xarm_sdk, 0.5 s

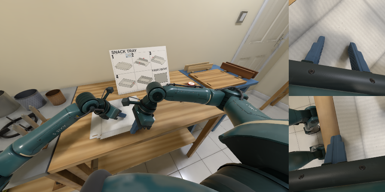R 350 -81 33, -1 47 -88, 100 -6 -4, 0. L 490 -49 17, 31 -50 -81, -85 -52 0, 49. Base. Camera 108 -33 419, 73 -30 -62, -39 -92 0
right.set_servo_cartesian([350.1, -80.7, 32.9, -177.6, -27.7, 85.6])
right.set_gripper_position(0)
left.set_servo_cartesian([490.1, -48.8, 17.2, -180.0, -36.2, -58.7])
left.set_gripper_position(381)
base.move(0.0, 0.0, 0.0)

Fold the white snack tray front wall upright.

right.set_servo_cartesian([383.2, -83.3, 50.3, -178.3, -28.1, 85.6])
left.set_servo_cartesian([488.9, -48.3, 9.3, -180.5, -35.1, -58.6])
left.set_gripper_position(383)
base.move(0.0, 0.1, 0.0)
